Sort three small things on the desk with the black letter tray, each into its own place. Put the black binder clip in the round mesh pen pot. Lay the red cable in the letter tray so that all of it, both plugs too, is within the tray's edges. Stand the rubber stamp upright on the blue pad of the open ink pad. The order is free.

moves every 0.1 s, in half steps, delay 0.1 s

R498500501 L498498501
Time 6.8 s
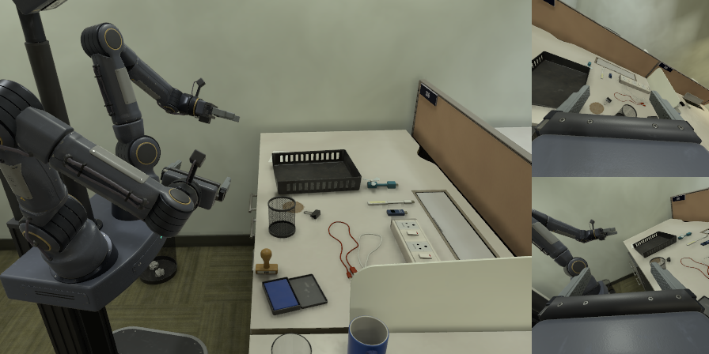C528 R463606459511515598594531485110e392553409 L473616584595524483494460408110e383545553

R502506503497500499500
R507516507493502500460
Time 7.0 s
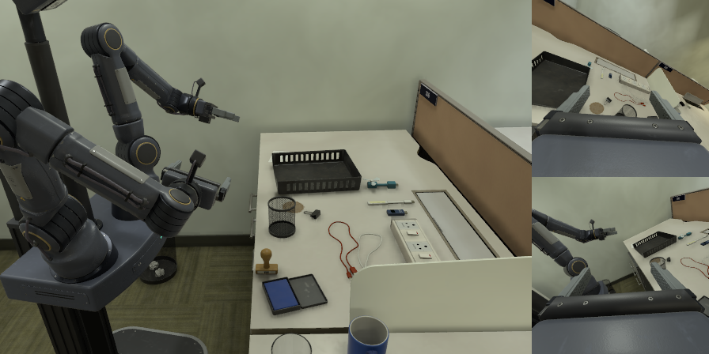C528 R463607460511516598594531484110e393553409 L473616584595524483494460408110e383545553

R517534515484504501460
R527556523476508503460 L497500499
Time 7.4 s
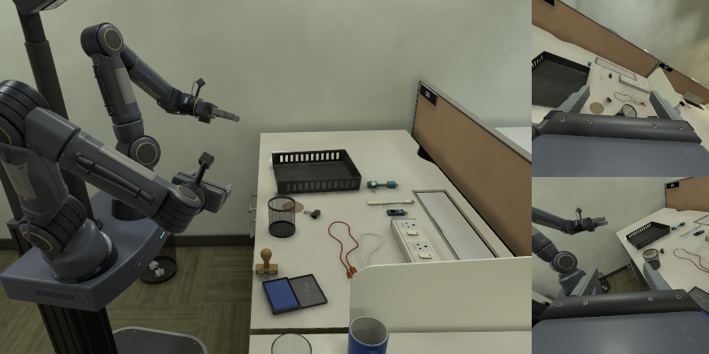C528 R469618464515531594592529475067e396553410 L473616584595524483494460408110e383545553

R539586532463512502500
R539588532462512503500
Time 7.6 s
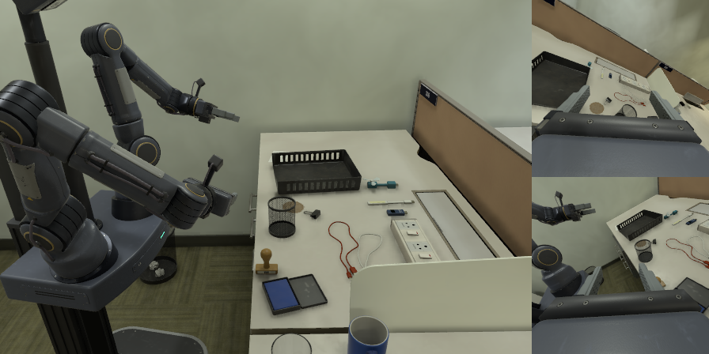C528 R473627467519543588591527468066e400554411 L473616584595524483494460408110e383545553

R540588529462512503500
R540588529463512502500
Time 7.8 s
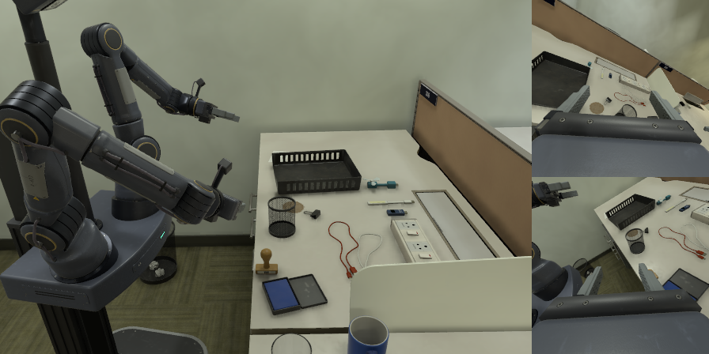C528 R477636471521555581589523461066e405555414 L473616584595524483494460408110e383545553

R540590529463512502500
R540592529463512502500
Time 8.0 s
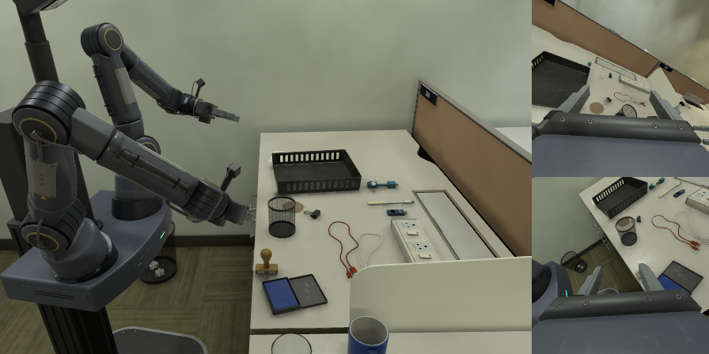C528 R482646474524565572587518455066e411556417 L473616584595524483494460408110e383545553

R541594528462512503500
R540594527462512503500
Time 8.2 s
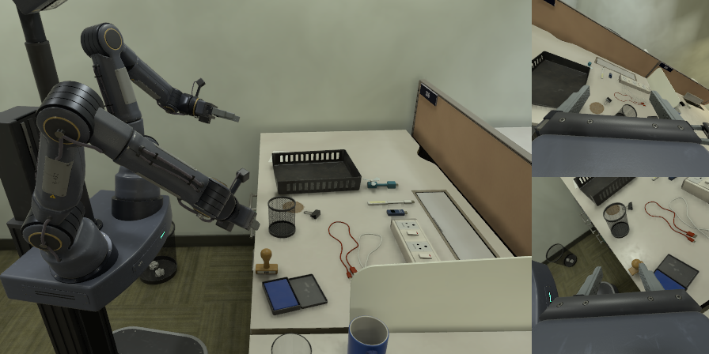C528 R486656477526574562585513449066e418558423 L473616584595524483494460408110e383545553

R538588526466512502500
R531582523468510501500
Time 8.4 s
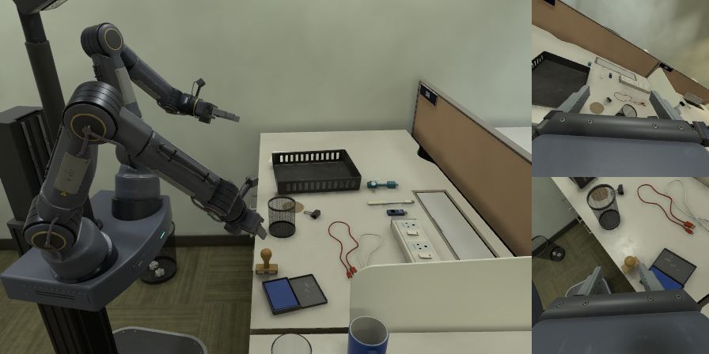C528 R491666480527582551583507444066e425560432 L473616584595524483494460408110e383545552

R524562516474508500500
R515540512481506500500 L497498499
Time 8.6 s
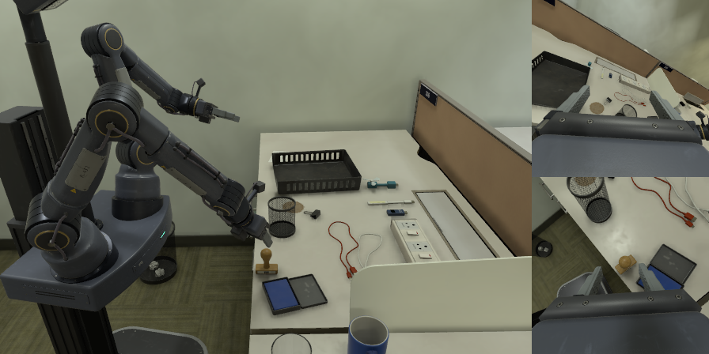C528 R494673482528587541581502442066e429562441 L474616584595524483494460408110e383545552

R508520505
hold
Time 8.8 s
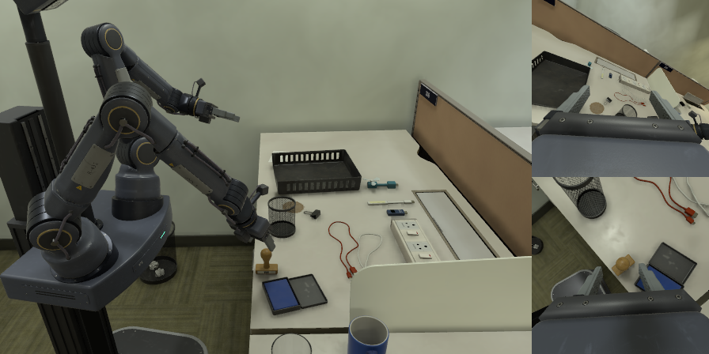C528 R495675483528588538580500440066e431563445 L473616584595524483494460408110e383545553

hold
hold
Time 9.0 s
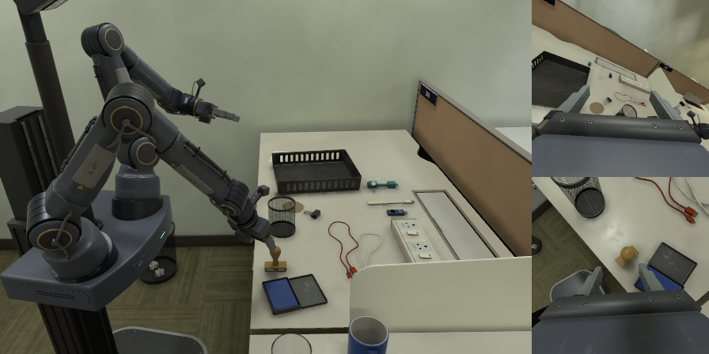C528 R495676482528588538580500440066e431563445 L474616584595524483494460408110e383545553

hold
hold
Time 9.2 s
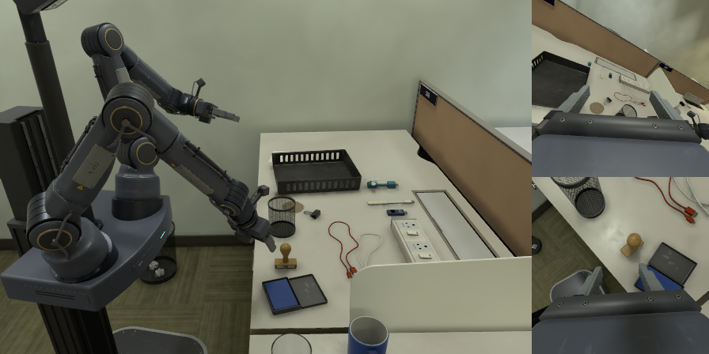C528 R495676482528588538580500440066e431563445 L473616584595524483494460408110e383545553

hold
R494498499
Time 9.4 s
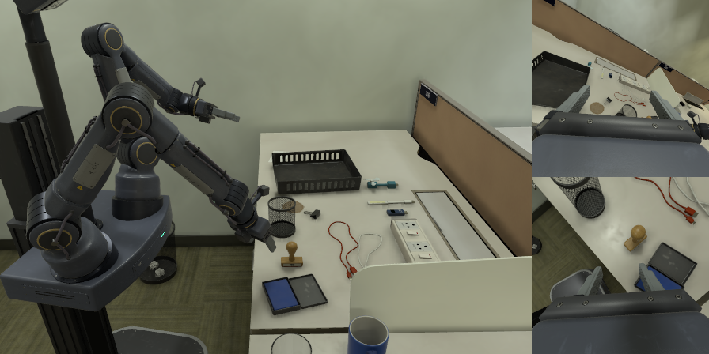C528 R495676482528588538580500440066e431563445 L474616584595524483494460408110e383545553

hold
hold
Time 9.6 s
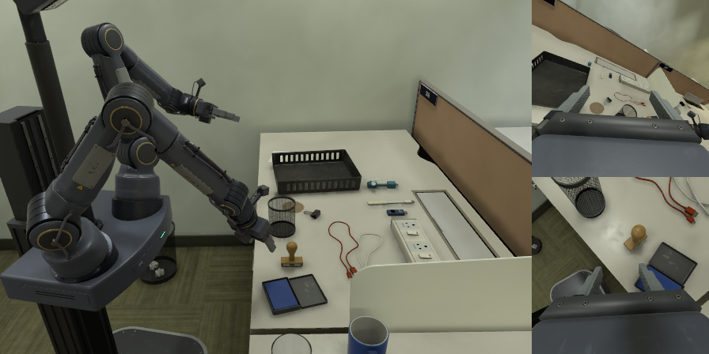C528 R494676482528588538580500440066e431563445 L474616584595524483494460408110e383545553

hold
R509500504
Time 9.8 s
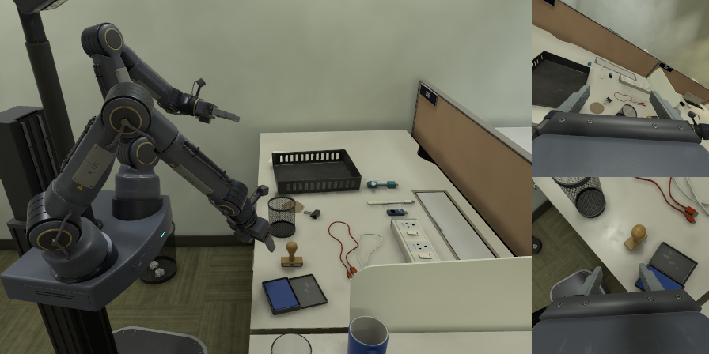C528 R494676482528588538580500440066e431563445 L474616584595524483494460408110e383545553

R523500509
R545502519
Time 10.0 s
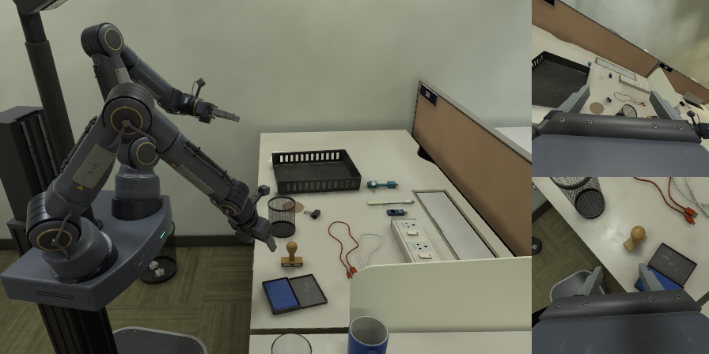C528 R497676483528588538580500440066e432564446 L473616584595524483494460408110e383545553

R564504526
R576512530502500499500
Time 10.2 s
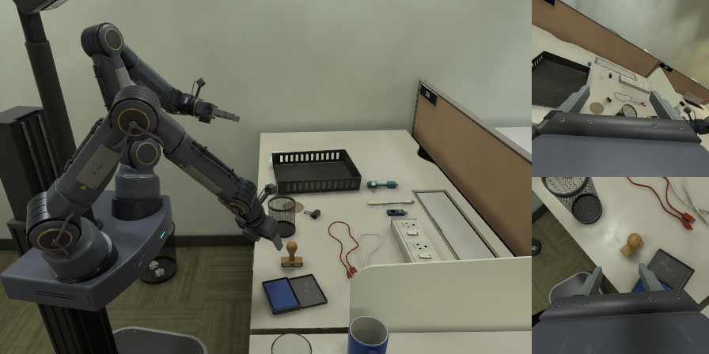C528 R504676486528588538580500440066e435568450 L473616584595524483494460408110e383545553

R574518531
R555534527501500497500
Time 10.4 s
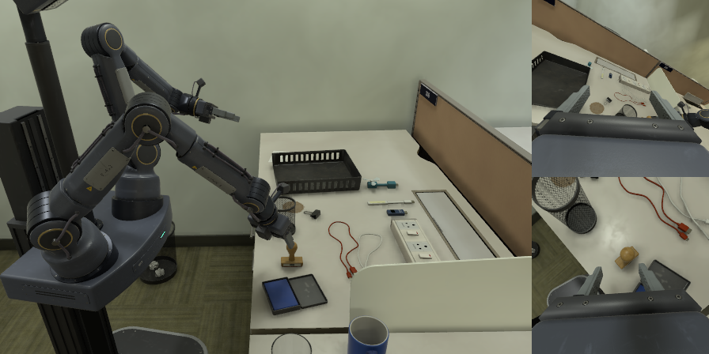C528 R512678489528588539580501441066e440573453 L474616584595524483494460408110e383545553

R534548524
R518548517
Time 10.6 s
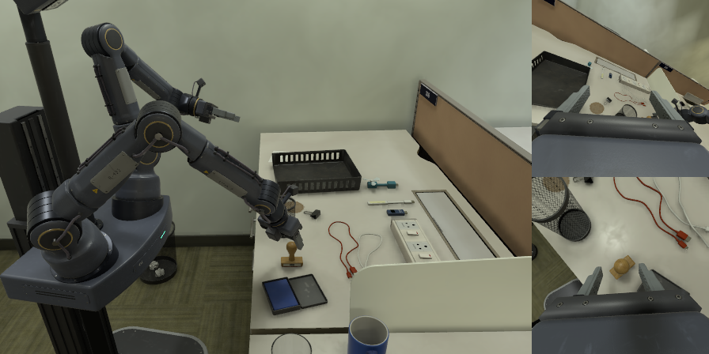C528 R516684492528588538580500441066e444578456 L474616584595524483494460408110e383545553

R509538514502500499500
R504528510
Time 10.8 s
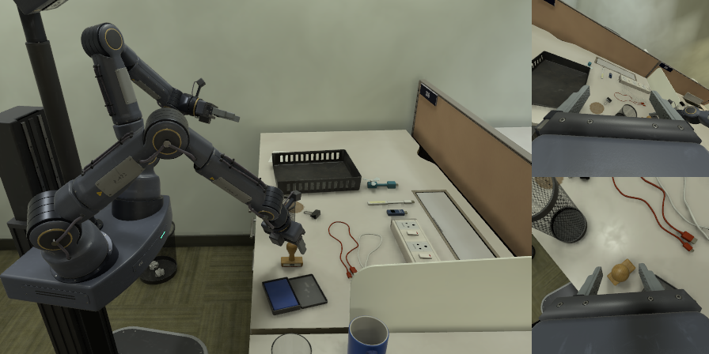C528 R517688494529588539580500441066e446582457 L474616584595524483494460408110e383545553

R502520503
R501510502
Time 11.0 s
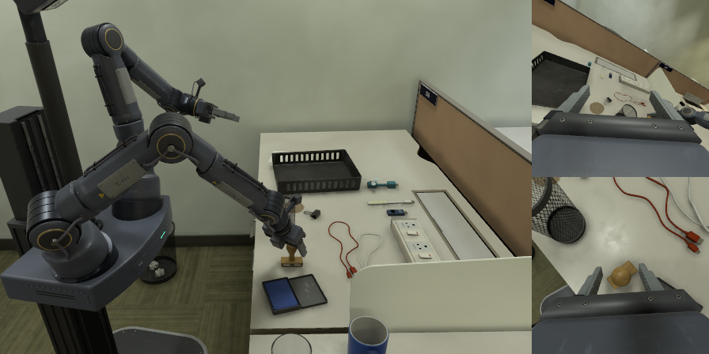C528 R518690494529588539580500441066e447584457 L473616584595524483494460408110e383545553

hold
hold
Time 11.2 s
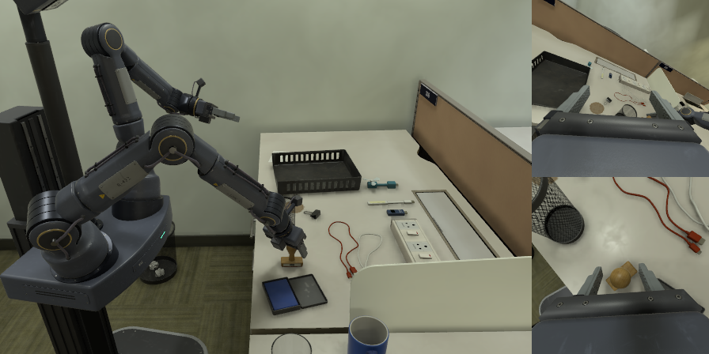C528 R518691495529588539580500441066e448584457 L473616584595524483494460408110e383545553

R499496498500500500460
R499498498500500500460
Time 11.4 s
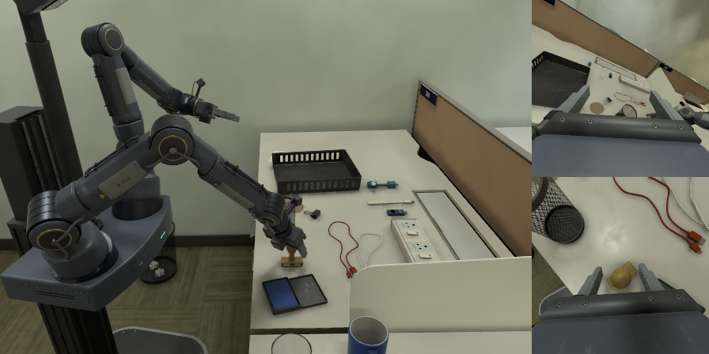C528 R518691495529588539580500441066e448584457 L473616584595524483494460408110e383545553

R499498498500500500460
hold
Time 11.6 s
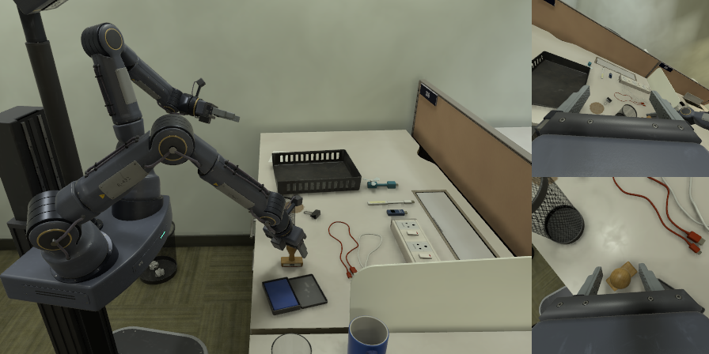C528 R518691495529588539580500441056e448584457 L473616584595524483494460408110e383545553

R497498499500500500460
R497498499500500500460
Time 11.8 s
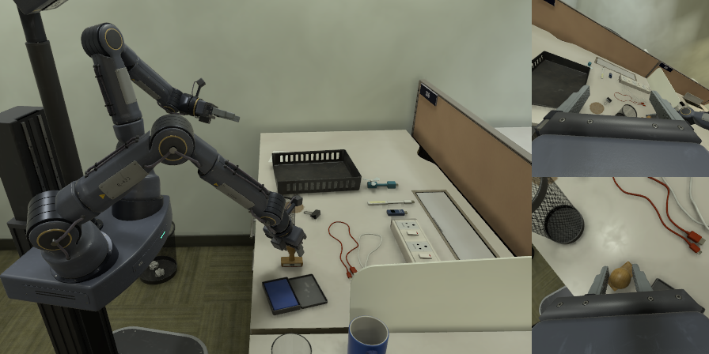C528 R518691495528588539580500441032e448584457 L474616584595524483494460408110e383545553

R497498499500500500490
R499498498500500500490
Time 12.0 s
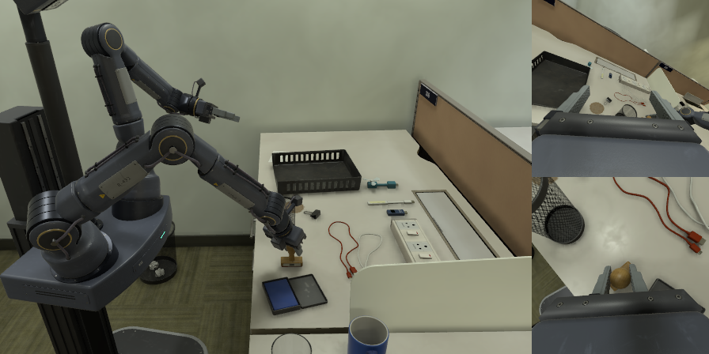C528 R518691495528588539580500441032e447584457 L474616584595524483494460408110e383545553

R499496498500500500490
R498490497
R496480498
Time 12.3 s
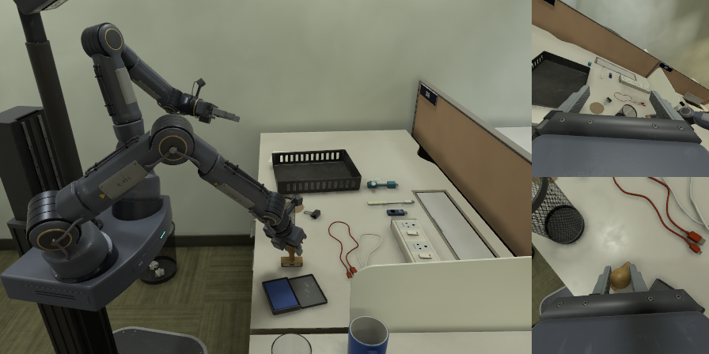C528 R518691495528588539580500441032e447584457 L474616584595524483494460408110e383545553

R497466499
R497456499
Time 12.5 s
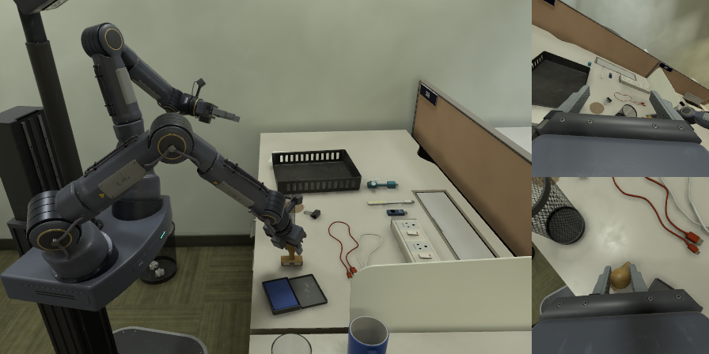C528 R518688495528588539580500441032e446582457 L474616584595524483494460408110e383545553

R499460498
R497474499
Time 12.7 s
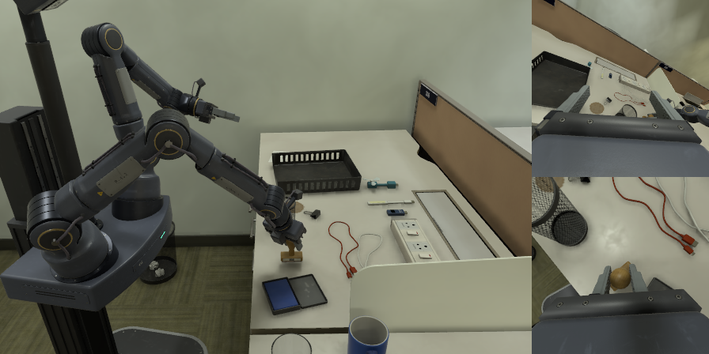C528 R518684495528588539580500441032e444579458 L473616584595524483494460408110e383545553

R499486498
hold
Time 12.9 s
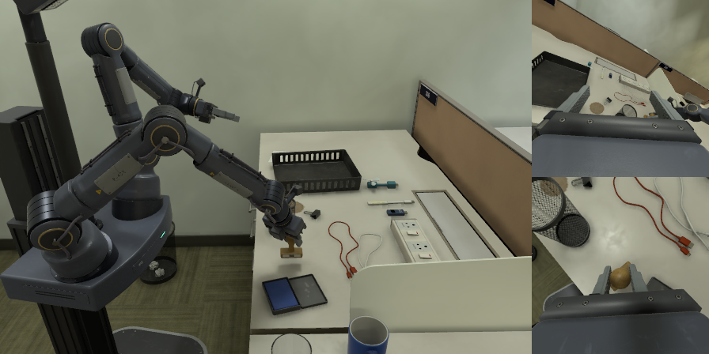C528 R518682495528588539580500441032e444579458 L473616584595524483494460408110e383545553

R499498498
hold
hold
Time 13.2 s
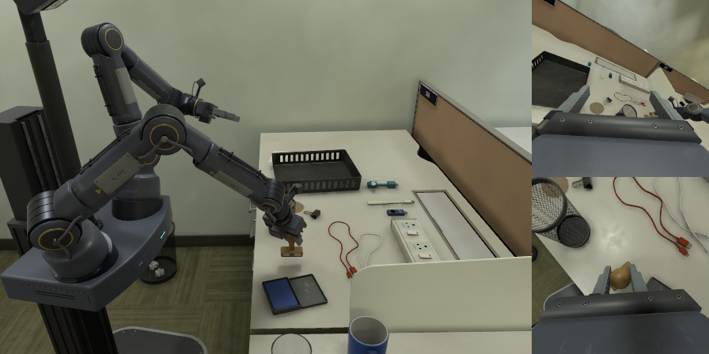C528 R518681495528588539580500441032e444579458 L474616584595524483494460408110e383545553

R496498490501508497500
R494498480501518497500
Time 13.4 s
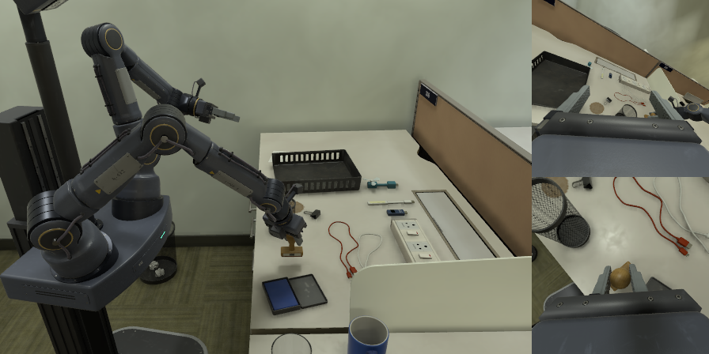C528 R518681494529588538579500439032e443578458 L474616584595524483494460408110e383545553

R492498469500528500500
R491498463500534500500
